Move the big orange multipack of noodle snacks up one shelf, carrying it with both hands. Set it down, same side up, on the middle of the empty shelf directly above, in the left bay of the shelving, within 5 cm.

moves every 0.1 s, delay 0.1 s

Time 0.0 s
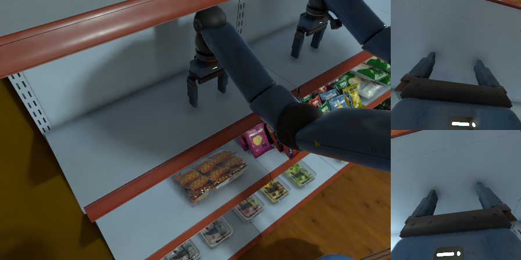C547 R597641474500600500419500441095e642606413 L510639411500600500419500441094e554606350

hold
R493495495501502503500 L497494500504497500500
R483489489503504508500 L492484499510493500500
R476483481503506512500 L487476494515490499500
R472480474503508515500 L485473486518487498500
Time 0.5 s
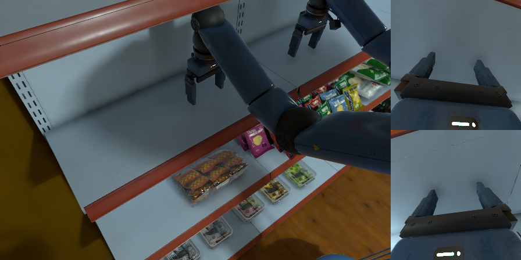C547 R592638471492600503417495445095e642608411 L507634411500599510423506436094e553607348

R474480466502510517500 L485475478520485497500
R480482461500510518500 L488479470520485496500
R488486458497510518500 L493486461518484494500
R496490454494511518500 L498494453516484492500
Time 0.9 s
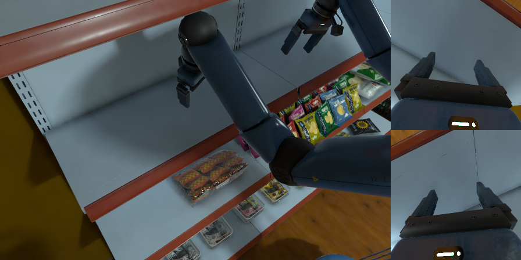C547 R582629456467594508414473457095e643617402 L501624400498592539440530426094e550615336

R504494453492511516500 L504502449514484490500
R511497453491510514500 L510508447512485489500
R516499455491509512500 L514512449509486488500
R519501458490508510500 L518515452508487488500
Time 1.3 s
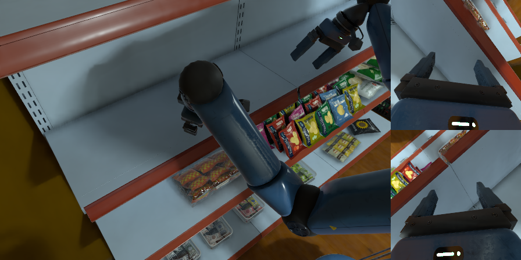C547 R584627438449586505416452474095e653630390 L503625381499583555461551423094e554629316

R519502463490507509500 L520515458506489488500
R519502468491506507500 L520514465505491489500
R517502473492505505500 L518512472504493491500
R513502479494504503500 L516510478503494492500
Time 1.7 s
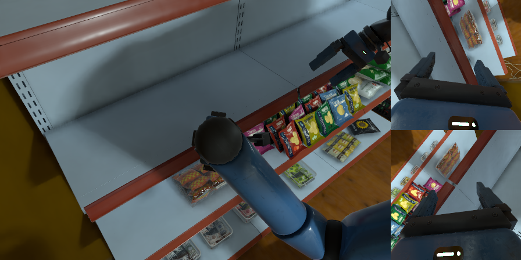C547 R593627420437578500422438492095e664638378 L512631360503576565487565425094e566638302

R508502487496503502500 L511507486501496494500
R503501495
L500501500
hold
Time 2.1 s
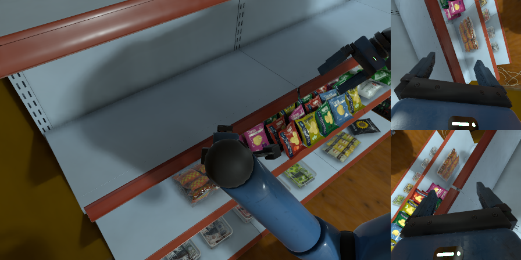C547 R596628415435576499424435498095e669641373 L516634355504574567495567426094e572641297

R500500500
hold
hold
L501499499
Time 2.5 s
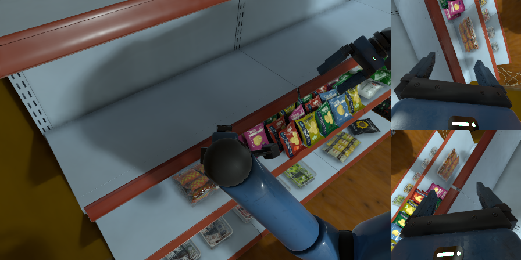C547 R596628415435576498424435498095e669641373 L516634356505575566495566425094e572641297

hold
hold
hold
R500501500 L500501500
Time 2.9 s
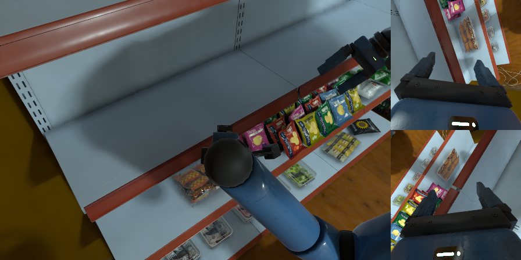C547 R596628415435576498424435498095e669641373 L516634355505575566495567426094e572641297

R500504500e500504501 L500504499e501505499
R500509500e499509501 L500508499e500509500
R500513500e499513501 L500512500e500514500
R500516500e499517501 L500516501e500517500
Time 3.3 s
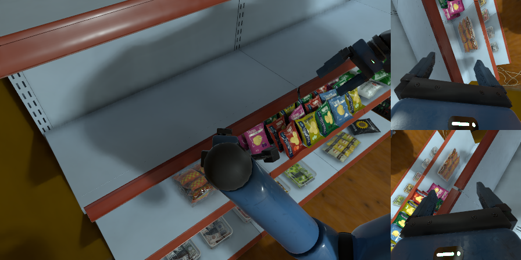C547 R596631415435576498424435498095e669643373 L516636355505575566495567426094e572643297

R500520500e500520500 L500520500e501520500
R500523500e501521499 L500523500e502521499
R501525500e502521498 L500525500e504521499
R501523500e502521498 L501524500e503521499
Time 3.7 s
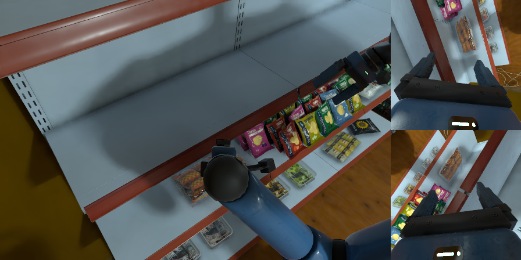C547 R596640415435576498424435498095e669651372 L516646355505575566495567426094e573651297

R500520500e500520500 L501521499e501521499
R500519500e499520501 L500519500e500520500
R500520500e500520500 L500519500e500520500
R500519500e500520501 L500519500e500520500
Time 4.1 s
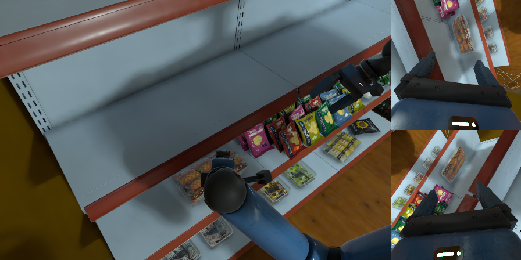C547 R596650415435576498424435498095e669660372 L516656355505575566495567426094e573660297

R500520500e500520500 L500520500e500520500
R500519499e500520501 L500519500e500520500
R501520499e500520500 L500520500e501520500
R501519500e500520501 L500519500e500520500
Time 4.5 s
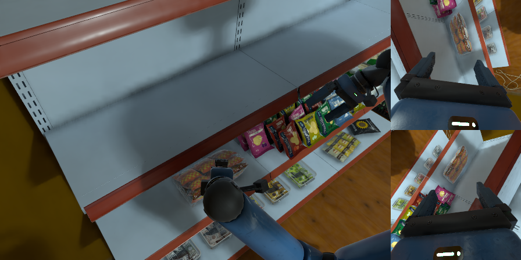C547 R596659415435576498424435498095e669669372 L516665355505575566495567426094e573669297

R500519500e499520501 L500519500e500520500
R500520500e500520501 L500520500e501520500
R500520500e500520500 L500520499e501520500
R500519500e499520501 L500519499e500520500
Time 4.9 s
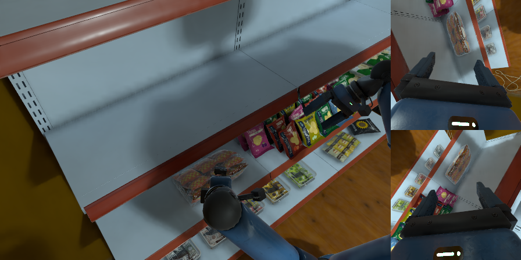C547 R596668415435576498424435498095e669678372 L516674355505575566495567426094e573678297

R500519500e499520501 L500519500e500520500
R500521500e500520500 L500520500e501520500
R500520500e500520500 L501519500e501520500
R500519500e499520501 L501519500e500520500
